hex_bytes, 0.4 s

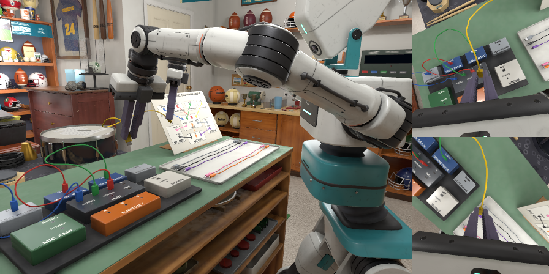R -129 159 986, -17 99 3, -2 -4 100, 12. L -208 169 734, -30 91 30, 77 5 63, 15. Base. Camera 380, 0 23 97, 100 -1 0

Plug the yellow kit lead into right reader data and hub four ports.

7F95CC8BD7249FFC38FFF7B881CAC9921C0C59CFFF800800800
